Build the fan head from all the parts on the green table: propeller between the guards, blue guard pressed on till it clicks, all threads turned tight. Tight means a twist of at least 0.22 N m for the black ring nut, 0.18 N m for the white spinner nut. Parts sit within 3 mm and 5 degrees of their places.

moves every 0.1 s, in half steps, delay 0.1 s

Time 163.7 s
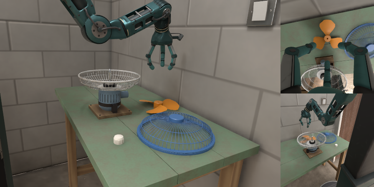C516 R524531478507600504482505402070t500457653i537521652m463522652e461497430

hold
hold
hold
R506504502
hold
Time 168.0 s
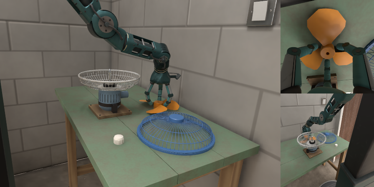C516 R523574477500600500482500402056t500464652i531518652m469518652e465493432

Rt500505500i496498500m504497500
Rt500505500i496498500m504498500
Rt500505500i496498500m504498500
Rt500505500i496498500m504498500
Rt500505500i496498500m501499500
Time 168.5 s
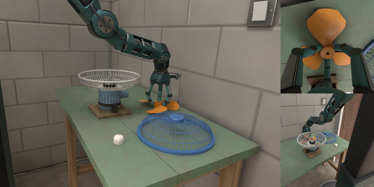C516 R523574477500600500482500402043t500472652i526515652m474515653e465493432

Rt500505498i493496497m507496497
Rt500515494i481489491m520489491
Rt500523488i470483482m531482482
R500500500t500525487i468482480m533481480
R500496500
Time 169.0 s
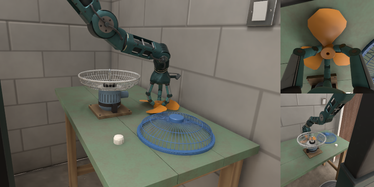C516 R523575477500600500482500402037t500475651i524514652m476514652e465493432

R500486500
R500476500
R500466500i468482480m532482480
R500460500
R502456501
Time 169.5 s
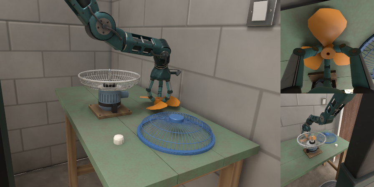C516 R523569477500600500482500402037t500475651i524514652m476514652e463494431

R504452501
R508448503
R509452505
R509462505
R506470502500502500500
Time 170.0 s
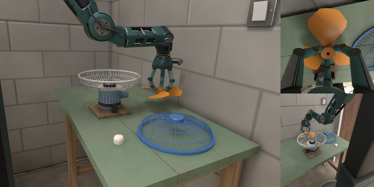C516 R525557477500600500482500402037t500475651i524514652m476514652e462495431

R504470501500506500500
R498458499500512500500
R494436500500518500500t500523489i467482480m532483480
R490418499500524500500i467483480m532483480
R486410497499526502500i467483480m532483480
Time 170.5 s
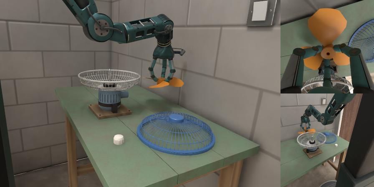C516 R525544478501600500472500404037t500475651i524514652m476514652e461495431

R482410496499526502500i467483480m532483480
R481414493500524500500i467483480m532483480
R481432493498520499500i467483480m533483480
R485454495497514501500i467483480m533483480
R490474499499508502500i467483480m533484480
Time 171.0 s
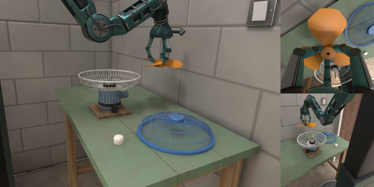C516 R520523476500600500452500412037t500475651i524514652m476514652e460496432

Ri467483480m533484480
Ri467483480m533484480
Ri467483480m533484480
Ri467483480m533484480
Ri467483480m533484480 B497500500
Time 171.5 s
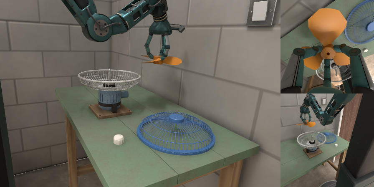C516 R519521476500600500450500413037t500475651i524514652m476514652e460496433

Ri467483480m533484480 B487500499
Ri467483480m533484480 B473500498
Ri467483480m533484480 B460500497
Ri467483480m533484480 B449500496
Rt500522489i467483480m533484480 B441501495
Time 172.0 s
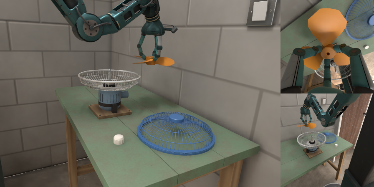C516 R505522473499600500450499413037t500475651i524514652m476514652e445496429

Ri467483480m533484480 B437501495
Ri467484480m533485480 B438501497
Ri467484480m533485480 B441500499
Ri467484480m533485480 B448500499
Ri466484480m533485480 B458500498
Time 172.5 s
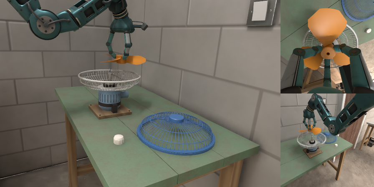C516 R474521464500600500449500414037t500475651i524514652m476514652e415496421

Ri466484480m533485480 B470500498
Ri466484480m533485480 B484500499
Ri466484480m534485480
Ri466484480m534485480
Ri466484479m534485480
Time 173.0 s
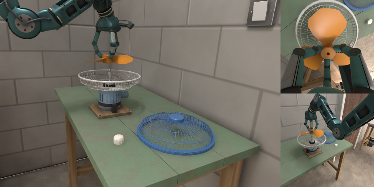C516 R466521462500600500449500414037t500475651i524514652m476514652e407496419

Ri466484479m534485480
Ri466484479m534485480
Ri466484480m534485480
Ri466484480m534485480
Ri466484480m534486480
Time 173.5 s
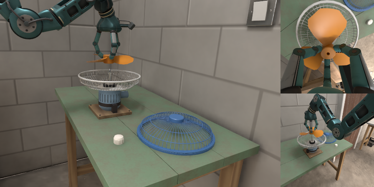C516 R466521462500600500449500414037t500475651i524514652m476514652e407496420

Ri466484479m534486479
Ri466484479m534486479
R498500499i466484479m534486479
R500504500i466484479m534486480
R502510501i466484479m534486480
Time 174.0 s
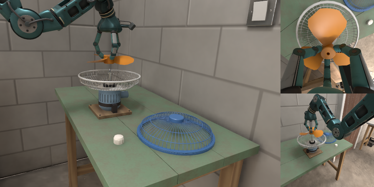C516 R466522462500600500449500414037t500475651i524514652m476514652e407496420

R506520500i466484479m534486480
R508526501498500499500t500522490i466484479m534486480
R506524500i466484479m534486480
R502518501i466484479m534486480
R498520499i466484479m534486480
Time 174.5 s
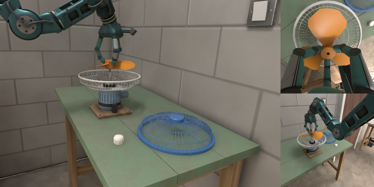C516 R468528462500600499449499414037t500475651i524514652m476514652e406496419

R500524500i466484479m534486480
R500532500i465484479m534486480
R500536500i465484479m534486480
R500536500i465484479m534486480
R500532500i465484479m534486480
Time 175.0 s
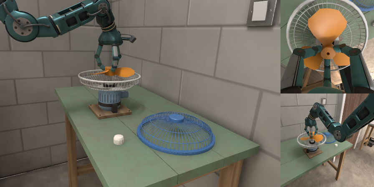C516 R468535462500600499449499414037t500475651i524514652m476514652e404498418

R500524500i465484479m534486480
R500516500i465484479m534486480
R502508501i465484479m534486480
Ri465484479m534486480
Rt500521490i465484479m534486480
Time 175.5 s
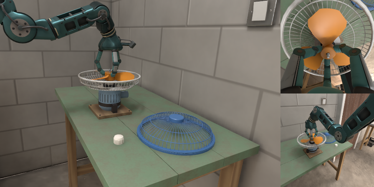C516 R468539462500600499449499414037t500475651i524514652m476514652e403499417

Ri465484479m534486480
Rt500515494i474488487m525489488
Rt500505498i492496497m508497497
Rt500499500i501500500m499500500
R500500500t500499500
R500498500t500498500i501501500m499500500
R500492500t500498500i501501500m499501500
R501482498t500493500i505503500m495503500
R501464490501500496500t500491500i507504500m493504500
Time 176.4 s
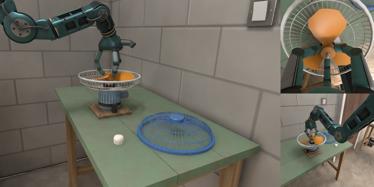C516 R468538462500600499449499414044t500472652i527516652m473515652e403498417

R504452476505502493500i505503500m495503500
R511448453507502487500
R515456429509504482500
R520474409511506476500
R522494397511510474500
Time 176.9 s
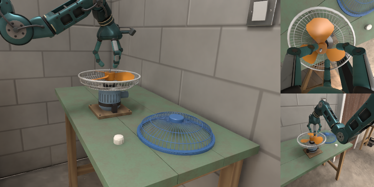C516 R470527453509600504448508415058t500463652i532519652m468519652e401501412

R523510394509512476500
R523522396506512479500
R524532398500512483500
R524540403498512489500
R523548406496510494500
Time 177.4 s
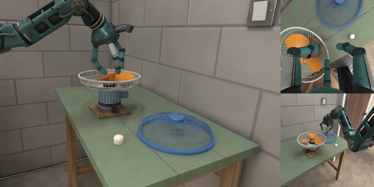C516 R477530426530595508443525422058t500463652i532519652m468519652e390507399

R522556408492510497500
R522564414492508499500
R519572424494506500500
R516578438494502498500
R514582450496498499500
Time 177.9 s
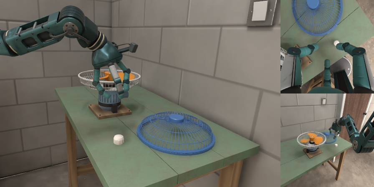C516 R482546402533594501438523425058t500463652i532519652m468519652e388508393

R508576465496496499500
R506562479
R501542492
R499524496
R500510500
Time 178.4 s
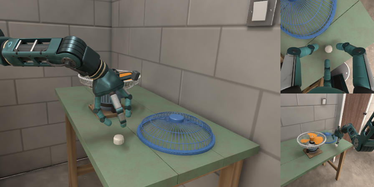C516 R485564394534594500439521423058t500463652i532519652m468519652e389508391

hold
hold
hold
R500504500500500506500t500502500i498499500m502499500
R500508500500500511500t500504500i494496499m506496499
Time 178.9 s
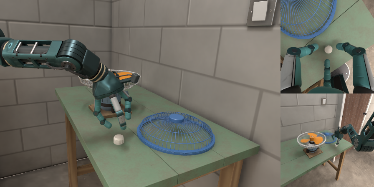C516 R484565394532595499439520424058t500463652i532519652m468519652e390507391

R502514501500500519500t500520494i475485490m525485490
R504520501501500528500t500502500i498499500m502499500
R504522499501498532500t500513496i484491494m516491494
R504524499501498532500t500491504i511507505m488507505
R503526499499500527500m491505503
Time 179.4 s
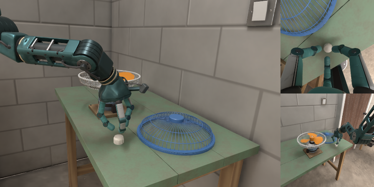C516 R484570394512599500437508423027t500476649i518510648m482510648e400503390

R502526501500500519500
R499528502500500511500
R500528500t500499500
R500522500
R500514500
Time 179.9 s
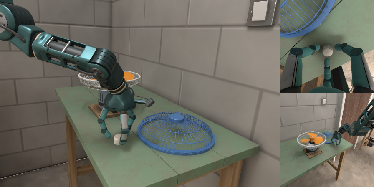C516 R484577394499600500436500423049t500467653i528516653m471517652e412496389

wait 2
R500500500
hold
Rt500503500i497498500m502499500
Rt500506500i495497500m504498500
hold
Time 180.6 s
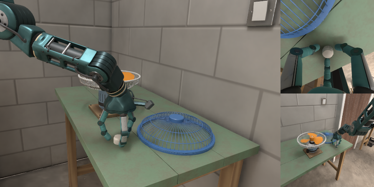C516 R484579394500600500436500423047t500468653i527516653m472516652e413495388

Rt500506500i495497500m504498500
Rt500505500i495497500m504498500
Rt500505500i495497500m504498500
Rt500505500i495497500m504498500
Rt500505500i495497500m504498500
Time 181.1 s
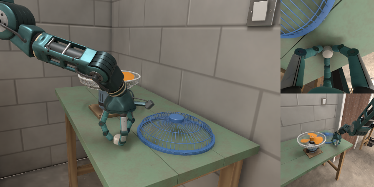C516 R484578394500600500436500423031t500477653i520512653m478513652e413495388

Rt500501500i499499500m501499500
Rt500507497i490494495m509495496
Rt500514493i482489489m518490491
Rt500520489i475486484m524486485
Rt500519490m524486486
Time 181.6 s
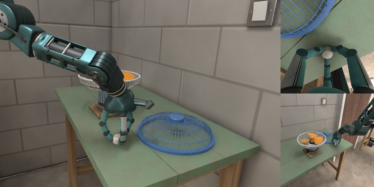C516 R484579394500600500436500423026t500480652i517510652m479512652e413495388

R500492500i478487487
R500482500
R499464502499496497500
R498442506500490494500
R495420513500486489500
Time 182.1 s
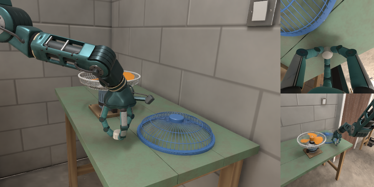C516 R484571394502600500439501421025t500480652i517510652m479512652e409498389

R492406523499482485500
R486404538499478480500
R485408548499474478500
R483418560499470478500
R481426570500468481500
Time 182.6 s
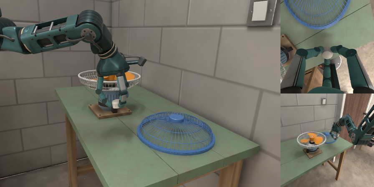C516 R482547405520598501457510410025t500480652i517510652m479512652e398504393

R480436578500466487500
R479442582498464493500
R480450586496462501500
R480460586495464507500
R482468587493466513500
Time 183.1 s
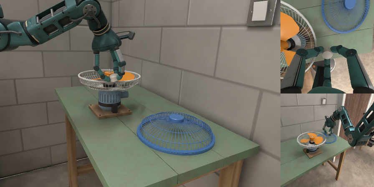C516 R477534424524597506486509401025t500480652i517510652m479512652e398504398

R480474584492466516500
R481478582492466516500
R482484581492466516500
R481488582492466516500i478489487m524485486
R482494581493468514500
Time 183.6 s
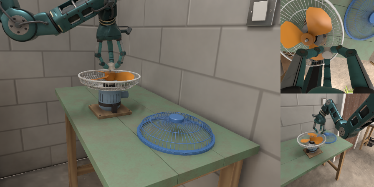C516 R471528448507600503519501402025t500480652i517510652m479512652e411495411

R483502572495472513500i478489487m524485486
R485508558497478509500i478489487m524485486
R490508539498486506500i478489487m524485486
R494508521499494502500i478489487m524485486
R497504508500498500500i478489487m524485486
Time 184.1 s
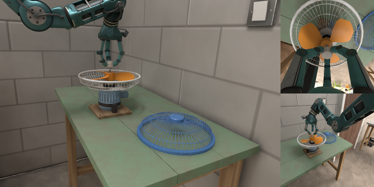C516 R467529461500600499536500407025t500480652i517510652m479512652e416489419

Ri478489488m524485486
Ri478489488m524485486
Ri478489488m524485486
R502500501i478489487m524485486
R502502501i478489487m524485486
